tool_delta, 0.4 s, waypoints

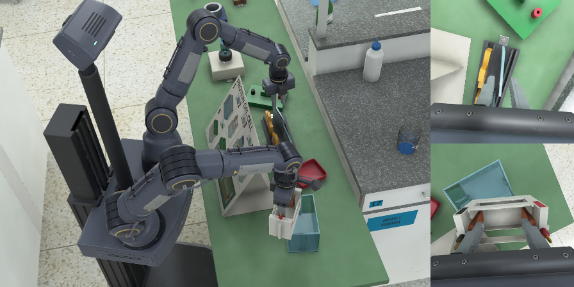R 101 1329 928, -1 100 0, -33 0 -94, 67. L 122 1406 1455, 0 100 0, 95 0 33, 25. Base. Camera 1537, -6 74 67, 100 8 0

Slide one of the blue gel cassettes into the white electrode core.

R532460499500501469503 L500500500 B500500500
